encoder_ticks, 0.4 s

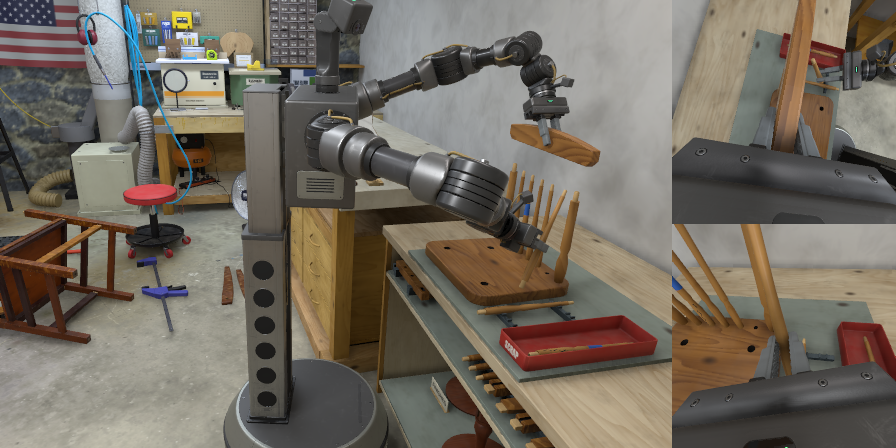R joints 91 52 -118 122 -5 -45 -89, 599 -210 185, 80 34 -50, 47 -87 15, 15. L joints 113 7 -94 52 -69 33 -108, 671 6 408, 14 -54 -83, -97 -25 0, 24. Torso joints 711. Base. Camera 110 -1376 680, -2 93 -36, 100 3 2
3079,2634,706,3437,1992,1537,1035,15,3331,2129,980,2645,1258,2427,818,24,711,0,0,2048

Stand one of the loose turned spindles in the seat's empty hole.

2884,2563,751,3357,2424,1595,723,0,3332,2130,981,2647,1257,2426,819,0,711,0,0,2048
